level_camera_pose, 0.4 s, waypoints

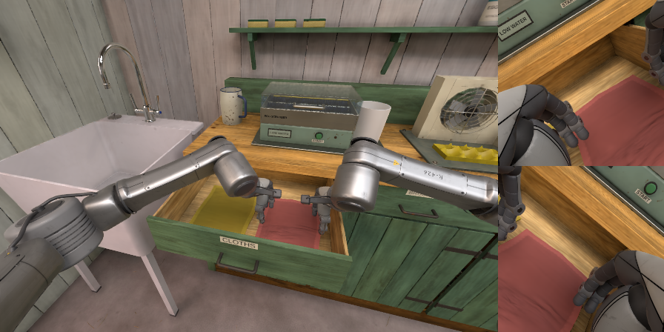R 202 459 424, 0 100 0, 16 0 99, 50, tips 13 18 134, 25 83 135, 6 84 135, -11 85 131. L 51 460 461, 14 99 -2, -32 2 -95, 50, tips 13 -18 134, 25 -83 135, 7 -84 136, -12 -84 131. Camera 1254, 0 54 84, 100 0 0
R551615356500600500516500599050t500500500i500500500m500500500r500500500 L513615365514599498468502405050t500500500i500500500m500500500r500500500

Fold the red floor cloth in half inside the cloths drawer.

R554630369507600501509499600050t500500501m500499500 L517630379514599497466502406050
